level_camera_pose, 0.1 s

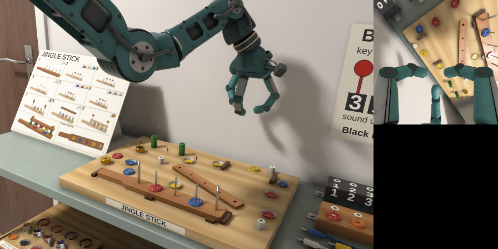R 155 223 753, 0 100 -1, -100 0 -2, 37, tips 0 -27 136, 23 13 137, -23 14 137. Base. Camera 414, 2 33 95, 100 -5 0
R539556438500600499400500498037t500500500i500500500m500500500 B500500500

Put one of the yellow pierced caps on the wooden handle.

R546551443499600500400499490037
